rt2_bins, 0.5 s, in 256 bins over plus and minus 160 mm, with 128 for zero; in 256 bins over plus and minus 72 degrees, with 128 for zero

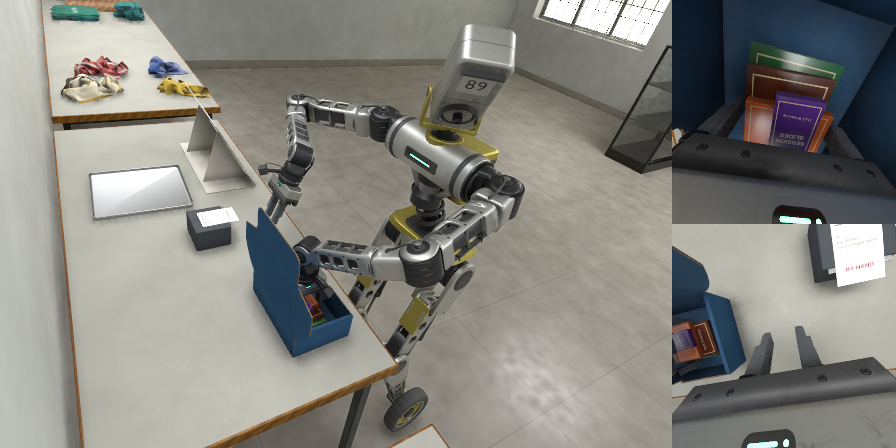R 415 -239 146, 37 -3 -93, -8 -100 0, 32. L 457 18 15, 0 0 -100, 100 -6 0, 102. Base. Camera 939 657 892, -53 -61 -58, -81 57 14

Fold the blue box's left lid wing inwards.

0 138 182 170 135 138 87 181 128 131 185 127 128 126 1 128 128 128
